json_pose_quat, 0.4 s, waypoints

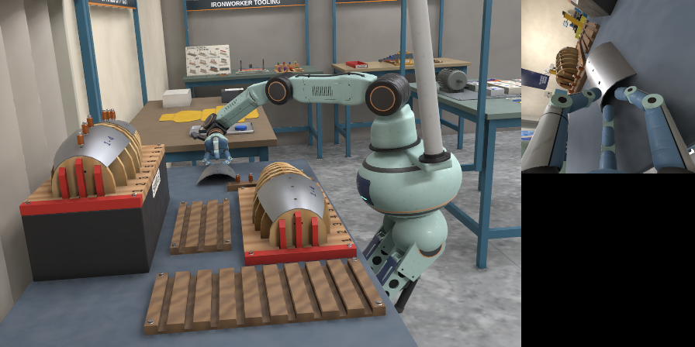R 532 -163 31, 0 94 -34, -1 -34 -94, 24, tips 0 -20 147, 17 10 147, -17 10 147. Base. Camera 505 1695 517, -6 -96 -28, -100 8 -5
{"arm": {"position": [0.532, -0.163, 0.031], "rotation": [0.576, -0.818, 0.005, 0.002], "gripper": 0.024, "thumb": [0.000, -0.020, 0.147], "index": [0.017, 0.010, 0.147], "middle": [-0.017, 0.010, 0.147]}, "base": [0.000, 0.000, 0.000]}

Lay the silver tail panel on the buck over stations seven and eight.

{"arm": {"position": [0.532, -0.141, 0.029], "rotation": [0.571, -0.821, 0.006, 0.004], "thumb": [0.000, -0.020, 0.146], "index": [0.018, 0.010, 0.146], "middle": [-0.017, 0.010, 0.146]}}
